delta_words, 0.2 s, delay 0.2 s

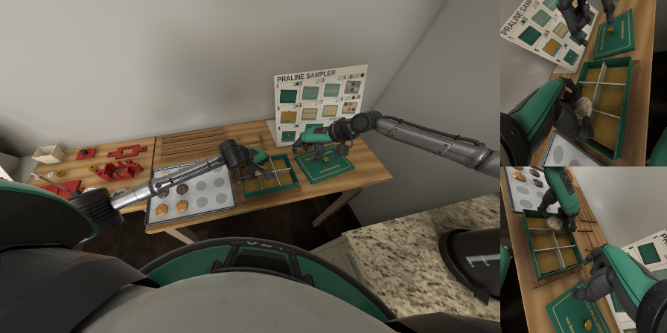R 197 479 373, 0 100 -1, -83 1 56, 38, tips 15 11 125, 15 83 126, 6 44 74, -10 40 66, -21 39 59. L 26 532 339, 0 100 -1, -58 0 -82, 26, tips 16 -19 107, 17 -75 108, 6 -44 66, -10 -42 59, -21 -41 54. Base. Head 8 56. Camera 611, 0 83 56, 100 0 0

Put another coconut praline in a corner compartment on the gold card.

R right 0 close 1t500500500i500500500m499500499r500500500l500500500 L right 5 down 2 near 3 tipaway 0 close 15t501498499i500503499m500500500r501500501l501500501 B500500500
